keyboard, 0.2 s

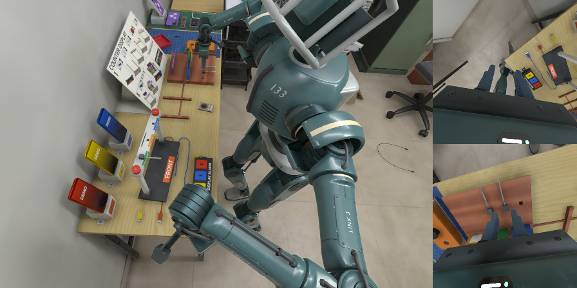R -15 847 1045, -1 100 0, -3 0 -100, 28. L -14 612 131, 2 100 -1, -58 2 82, 42. Base. Camera 906, 5 84 54, 100 -6 0

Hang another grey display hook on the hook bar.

R> f2
